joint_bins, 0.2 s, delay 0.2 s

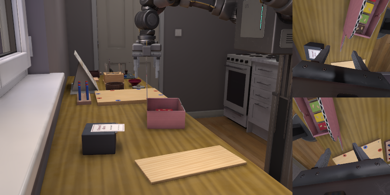R joints 108 16 -120 85 -67 19 -105, 587 -169 1042, 0 0 -100, 99 -11 0, 70. L joints 105 8 -120 70 -68 23 -123, 621 134 1040, 0 0 -100, -99 11 0, 70. Torso joints 815. Camera 741 1196 1206, -11 -97 -23, -99 11 0

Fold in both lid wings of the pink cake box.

120 128 126 126 132 122 128 60 121 127 126 126 133 123 128 69 128
